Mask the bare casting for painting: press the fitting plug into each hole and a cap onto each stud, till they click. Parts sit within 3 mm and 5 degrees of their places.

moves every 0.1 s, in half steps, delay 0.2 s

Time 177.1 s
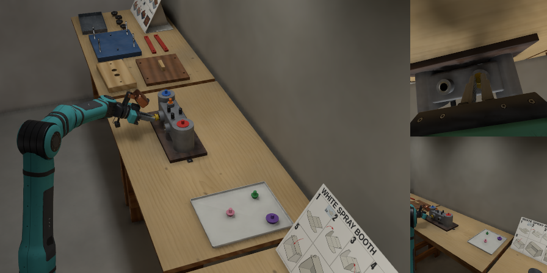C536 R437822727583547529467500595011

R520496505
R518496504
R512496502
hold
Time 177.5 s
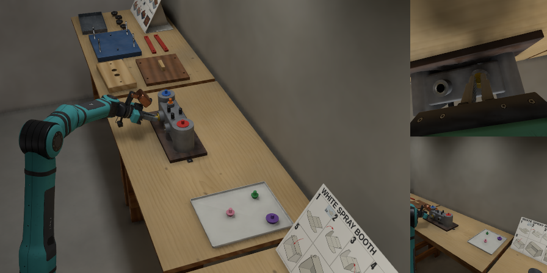C536 R440822728583547529467500594011

R508496501
R503496499
R497496497
hold
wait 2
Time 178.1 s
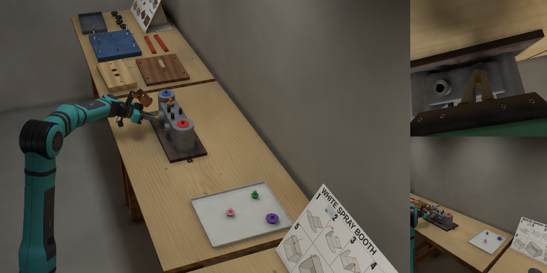C536 R440822728583547529467500594011

R499496496500500500519
hold
hold
hold
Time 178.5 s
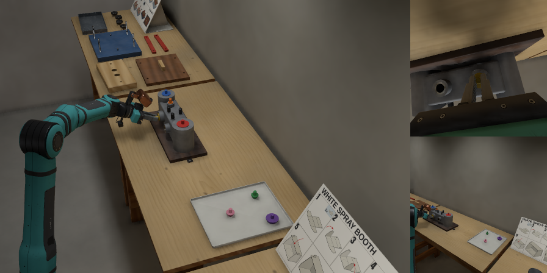C536 R440822728583547529467500594029

hold
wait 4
R496496499
hold
hold
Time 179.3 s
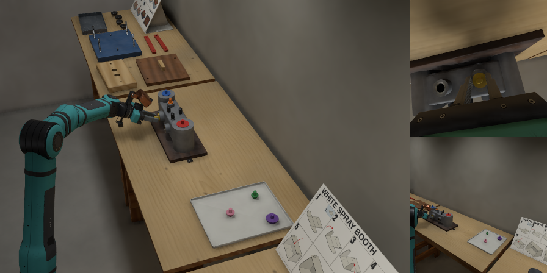C536 R440822728583547529467500594030

R499496497
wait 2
R482492492
R465486479
R456482451501500503500
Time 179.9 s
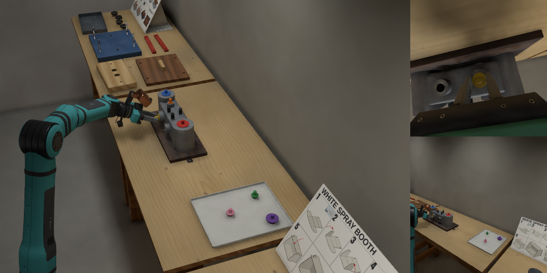C536 R438822728583547529467500594030

R463480417500500506500
R490484389495500515500
R513488373492500523500
R538492369489500530500
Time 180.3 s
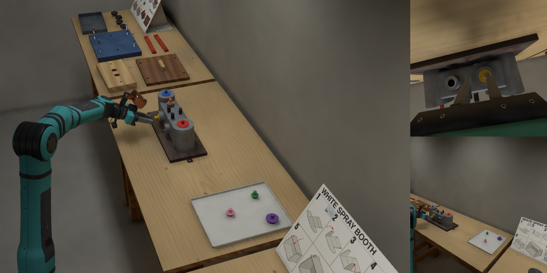C536 R434819715581551529467500594030

R550494369488500534500
R562494373487500538500
R569496376486500540500
R574498382486500540500
